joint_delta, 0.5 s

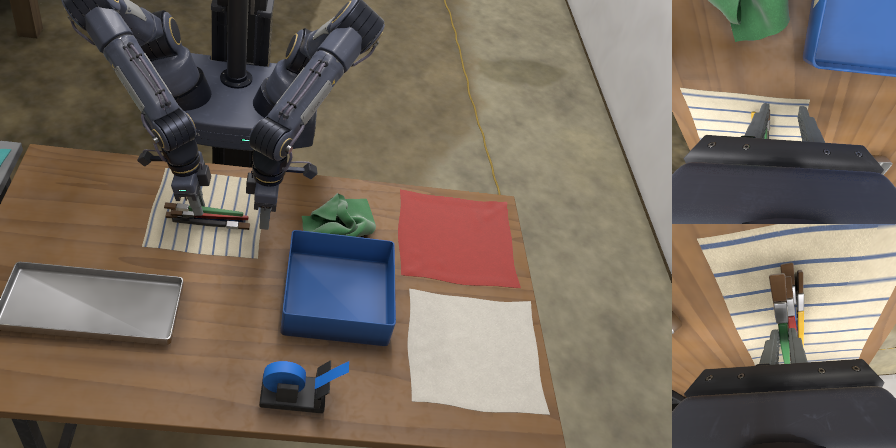R joints -4 47 22 90 -30 52 -48, 495 -20 58, 0 21 -98, -100 2 0, 13. L joints 0 42 18 85 -35 65 -57, 528 134 86, 0 0 -100, 100 0 0, 41. Torso joints 415. Base. Camera 1624 181 1248, -68 7 -73, -3 99 12

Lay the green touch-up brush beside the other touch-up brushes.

R492518497496493491501496 B500500500
